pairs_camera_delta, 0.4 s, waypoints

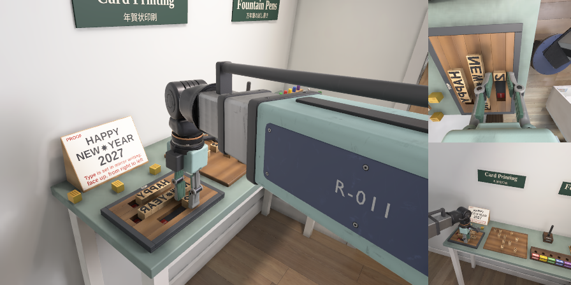R -61 121 647, -5 89 44, 78 31 -54, 30. Base. Camera 434, 5 -89 -44

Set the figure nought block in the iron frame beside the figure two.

position x=+29 y=-42 z=+24 rotation rx=+0.0 ry=+0.2 rz=+0.1 grip=+6 | base forward=+0 left=+0 turn_left=+0.0
